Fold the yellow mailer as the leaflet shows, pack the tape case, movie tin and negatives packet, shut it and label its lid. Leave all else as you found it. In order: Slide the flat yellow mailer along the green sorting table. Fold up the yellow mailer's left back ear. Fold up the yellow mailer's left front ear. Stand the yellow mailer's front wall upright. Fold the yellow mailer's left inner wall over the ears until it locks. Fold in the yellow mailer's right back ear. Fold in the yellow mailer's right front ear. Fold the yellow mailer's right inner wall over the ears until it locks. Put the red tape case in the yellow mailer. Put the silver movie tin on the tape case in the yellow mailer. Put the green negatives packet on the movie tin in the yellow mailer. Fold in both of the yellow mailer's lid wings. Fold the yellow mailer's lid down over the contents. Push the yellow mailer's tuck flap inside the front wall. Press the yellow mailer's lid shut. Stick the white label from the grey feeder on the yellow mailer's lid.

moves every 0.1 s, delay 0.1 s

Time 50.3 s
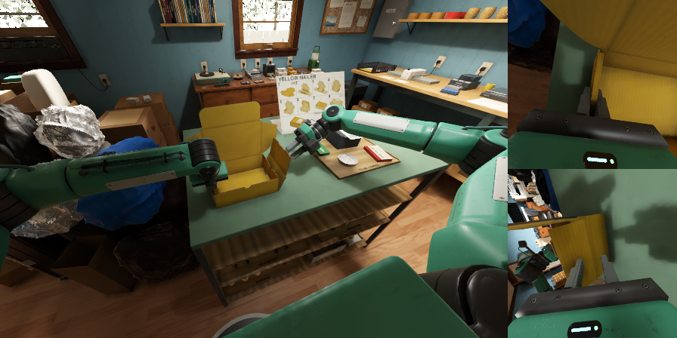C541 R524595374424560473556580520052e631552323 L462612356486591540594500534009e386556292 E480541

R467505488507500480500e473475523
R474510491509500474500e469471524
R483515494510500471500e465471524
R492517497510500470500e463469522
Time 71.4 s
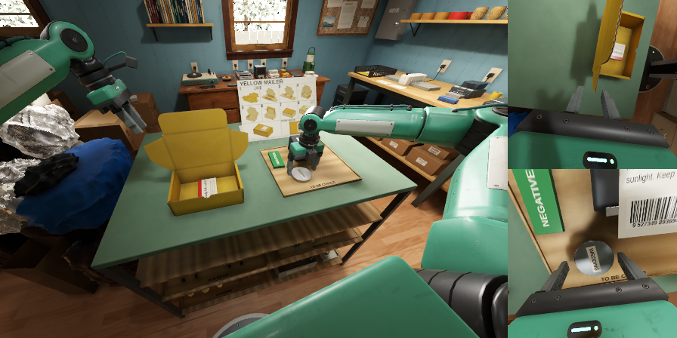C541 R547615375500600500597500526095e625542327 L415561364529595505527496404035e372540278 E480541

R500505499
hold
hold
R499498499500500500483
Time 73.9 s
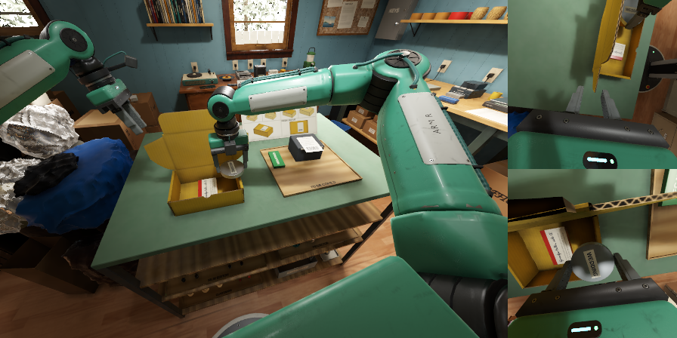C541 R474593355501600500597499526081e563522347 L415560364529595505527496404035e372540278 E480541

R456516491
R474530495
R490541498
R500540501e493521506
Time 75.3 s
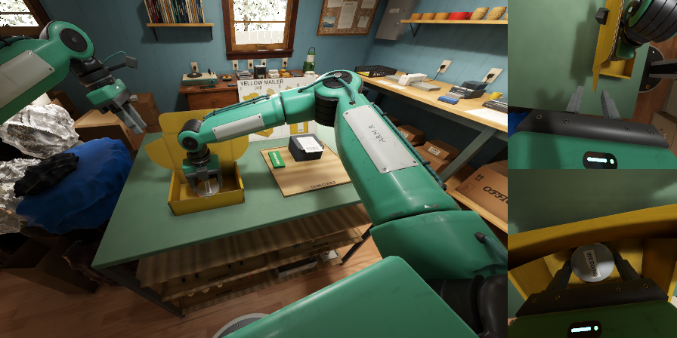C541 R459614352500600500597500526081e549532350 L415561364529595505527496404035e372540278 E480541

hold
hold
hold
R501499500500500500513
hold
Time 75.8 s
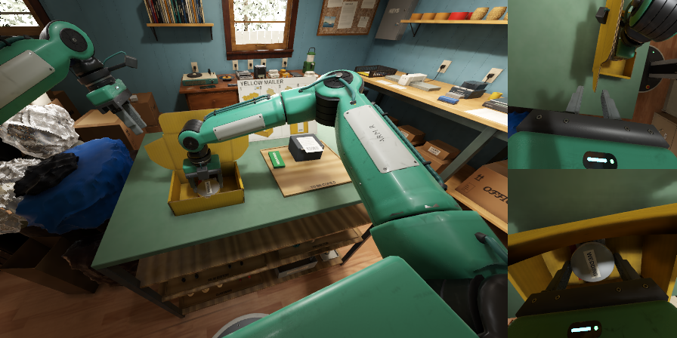C541 R459614352500600500597500526089e549532350 L415561364529595505527496404035e372540278 E480541

hold
hold
R500485499
R501461499
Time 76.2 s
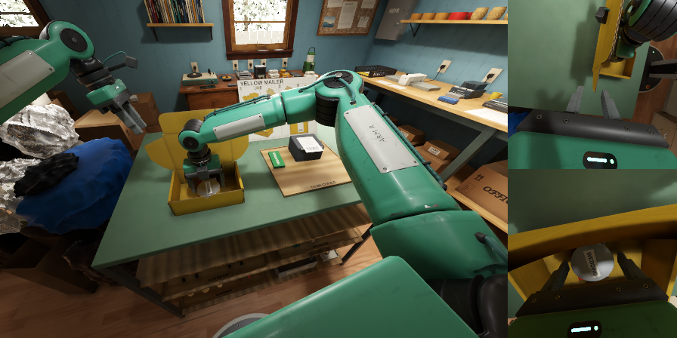C541 R459612352501600500597500526094e549531350 L415561364529595505527496404035e372540278 E480541

R508448500e512475493
R520454502
R537469506501501500500
R554485510
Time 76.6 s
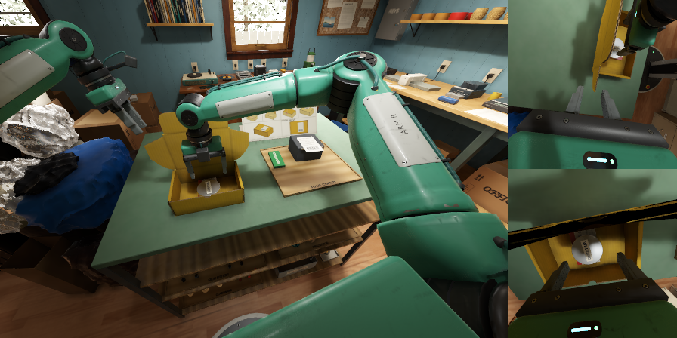C541 R467594354500600501597500526094e559522348 L415560364530595505527496404035e372540278 E480541

R564494512501501501500e560500495
R567497512e563501491
R567497511502500500500e561504487
R567497511e560508484
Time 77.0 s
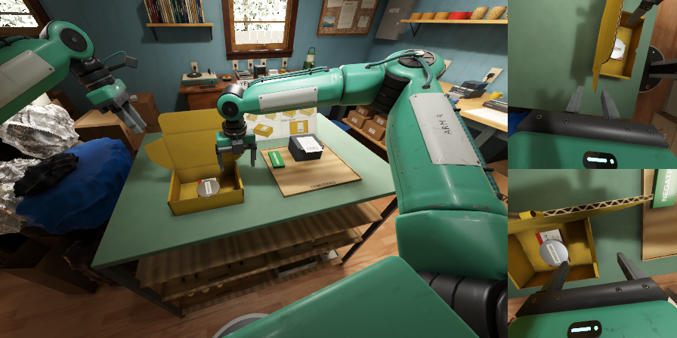C541 R493593359499600502597501525094e585523344 L415560364529595505527496404035e372540278 E480541

R562497515501501499500e554510483
R556497522501501500500e545509483
R545498532503501500500e531511488
R533498544506503500500e517509494
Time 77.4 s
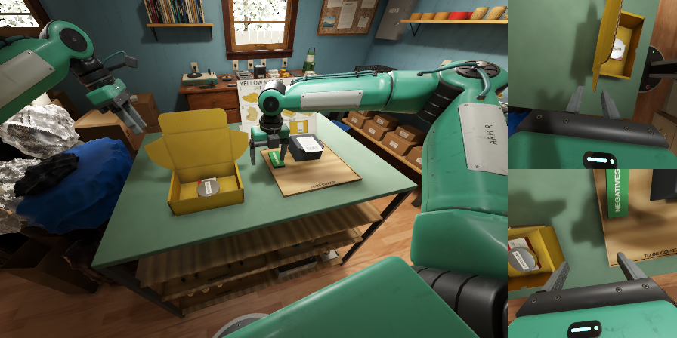C541 R516592369498600505597501524094e606527337 L415560364529595505527496404035e372540278 E480541

R521498555508504501500e503508501
R513499562508504501500e492505506
R508502561508504501500e487505509
R506508554508503501500e485507511
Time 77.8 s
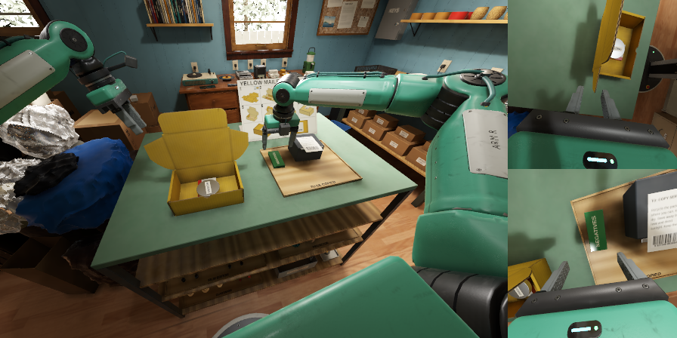C541 R523592394497599515598500518094e606529338 L415560364529595505527496404035e372540278 E480541

R503518539506502501500e487509510
R501532519
R499531506
R499518500
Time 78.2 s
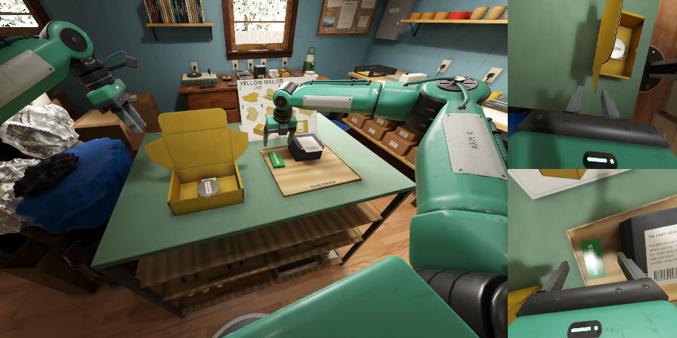C541 R524603404497598520599500517094e603534341 L415560364529595505527496404035e372540278 E480541

hold
hold
hold
hold
hold
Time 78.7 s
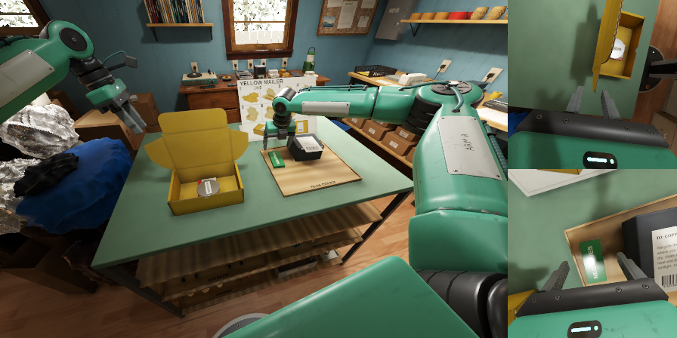C541 R524604405496598520599500517094e603534341 L415560364529595505527496404035e372540278 E480541

R499499498
R498499498
hold
hold
hold
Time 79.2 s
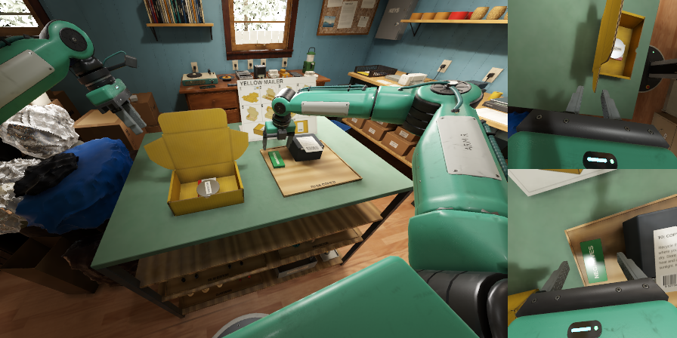C541 R523604404496598520599500517094e602534341 L415560364529595505527496404035e372540278 E480541

R499512503500499500469
R497525506500498500500
R498532505
R499527502e492510506
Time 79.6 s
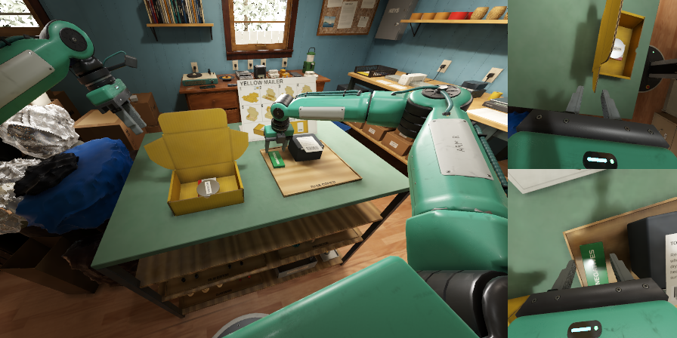C541 R523613406496598520598500518063e601539343 L415560364529595505527496404035e372540278 E480541

R500515499
R499504498
hold
R500499499
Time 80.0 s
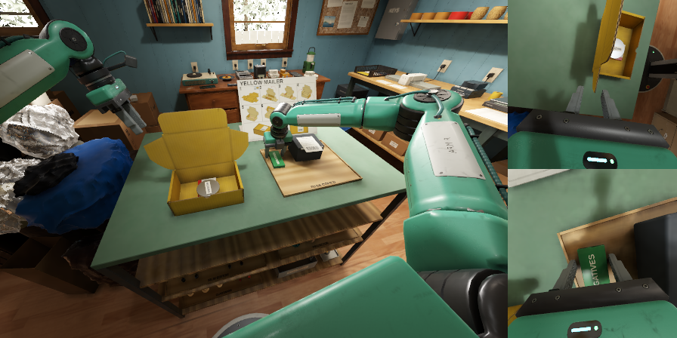C541 R523617406496598520598500518063e600539343 L415560364529595505527496404035e372540278 E480541

R500499499500500500483
R500499499
hold
hold
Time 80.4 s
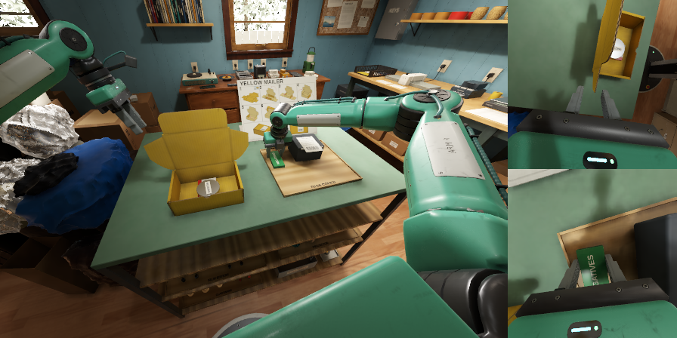C541 R523617406496598520598500518049e600539343 L415560364529595505527496404035e372540278 E480541

R500496499
R500481499
R500462499
R499447497e500480495
R498444492e501479494
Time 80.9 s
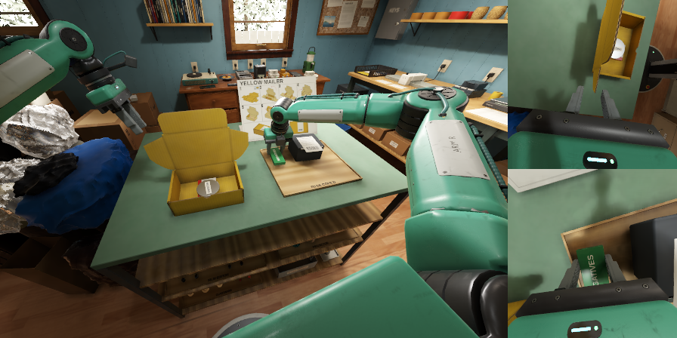C541 R523607406496598520598500518049e601535342 L415560364529595505527496404035e372540278 E480541

R496458475500499500500e506482492
R493476457500498500500
R491491443500497500500
R487497437500497500500
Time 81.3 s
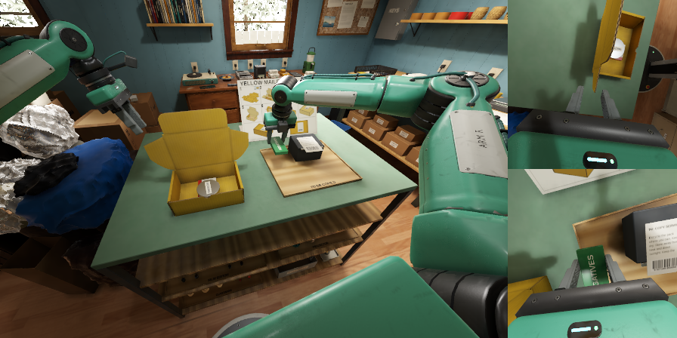C541 R521592394495598521598500520049e606529337 L415560364529595505527496404035e372540278 E480541

R479501441500497500500e498493498
R468501450500497500500e482490506
R454501463e465487514
R443501474499499500500
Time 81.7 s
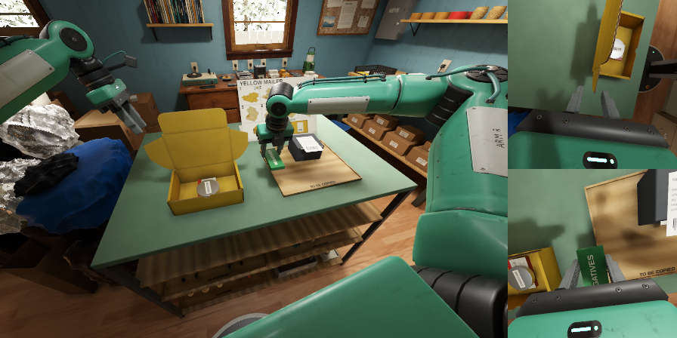C541 R511592372495598521597500524049e601525339 L415560364529595505527496404035e372540278 E480541

R436501482
R433501485500499500500e435493519
R432500486e433493514
R433500486e433496510
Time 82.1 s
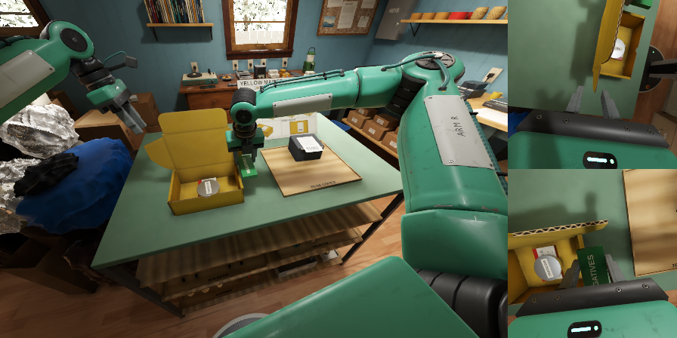C541 R485594364496598520597499525049e575521345 L415561364529595504527496404035e372540278 E480541

R436502486e437501507
R443507488500499501500e442505504
R461521492
R480534496
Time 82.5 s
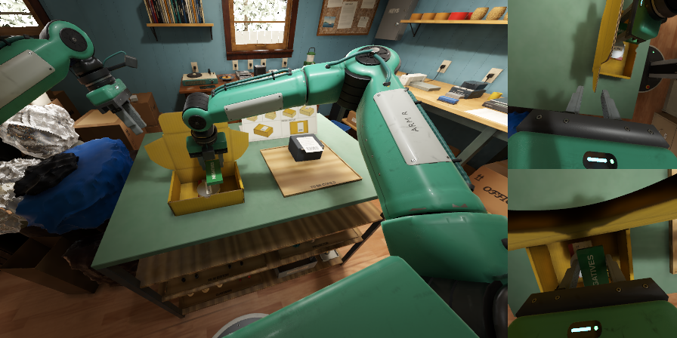C541 R460596359495598520597499526049e553523347 L415560364529595505527496404035e372540278 E480541

R494536499
R500529500
R502516499
hold
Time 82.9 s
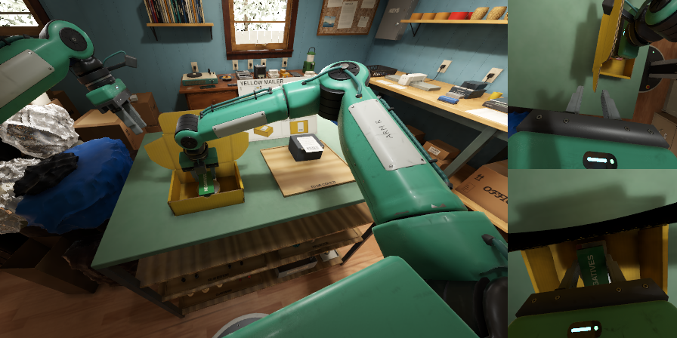C541 R456610358495598520597500526049e549529349 L415560364529595505527496404035e372540278 E480541

R501499499
hold
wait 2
R502499500
hold
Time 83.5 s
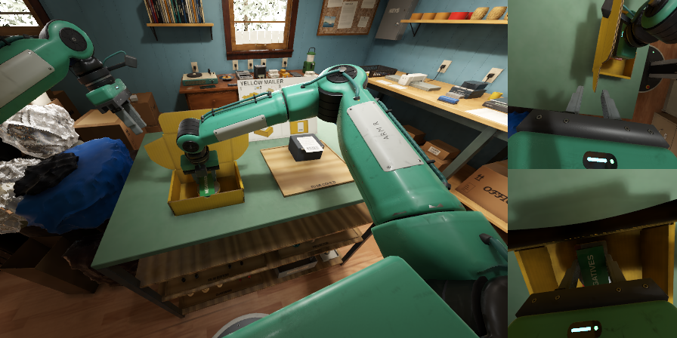C541 R456610358495598520597500526049e549529349 L415560364529595505527496404035e372540278 E480541

R502499500
hold
hold
hold
R501499499500500500513
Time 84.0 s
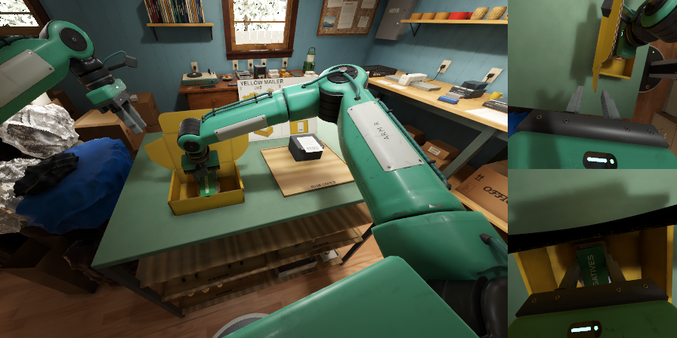C541 R457610358495598520597500526049e550529349 L415560364529595505527496404035e372540278 E480541

hold
hold
hold
R501487499e500493498
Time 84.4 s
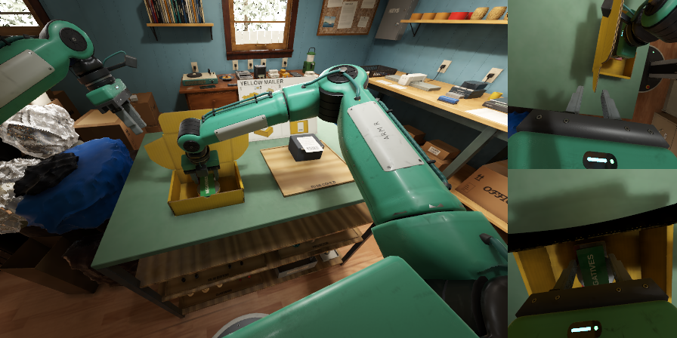C541 R457610358495598520597500526062e550529349 L415560364529595505527496404035e372540278 E480541

R501465498e503483495
R503451493498502500500e506477493
R508453483494504499500e508482494
R513460475490507498500e510486495
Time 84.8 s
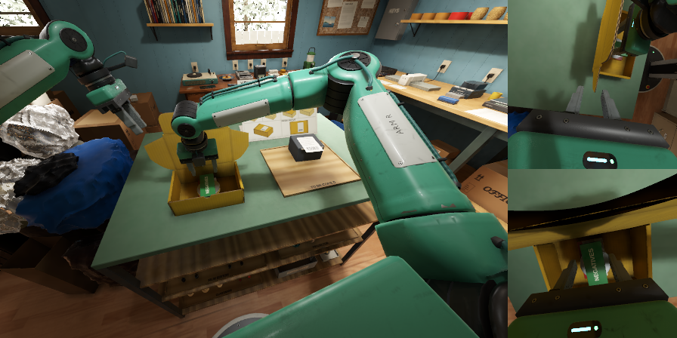C541 R458594355496599517597500523062e553521347 L415560364529595505527496404035e372540278 E480541

R517467469487509498500e512489496
R522470471489507499500
R529471480494503502500
R535472491499500504500
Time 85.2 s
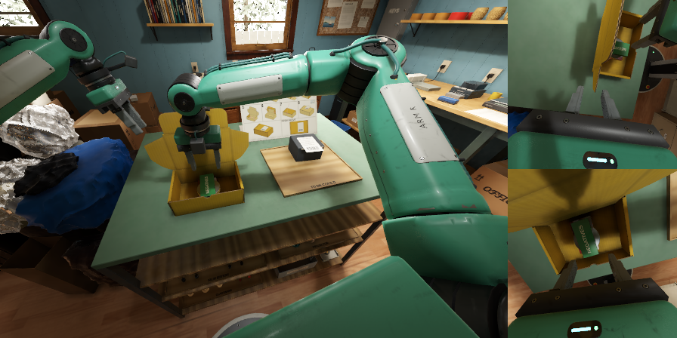C541 R467581345497600503599502515062e562516345 L415561364530595505527496404035e372540278 E480541

R541472500502498506500
R543473504504497506500e554497489
R544472505505497507500e555498486
R543472504505497507500e554502484
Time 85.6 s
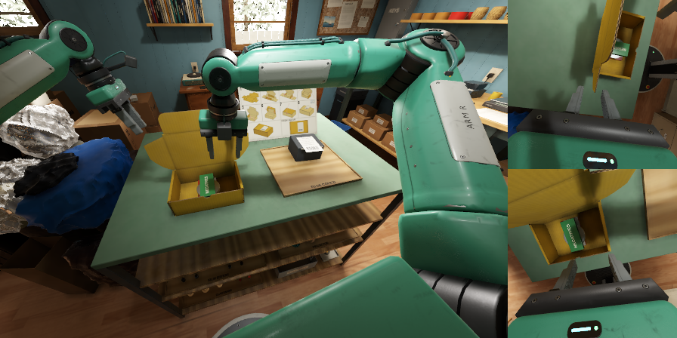C541 R484570346488599508598511518062e584514341 L415560364529595505527496404035e372540278 E480541

R543472504505497507500e552506483
R543472505505497506500e550510482
R543471505505497506500e548511480
R534478503503497505500e536510483
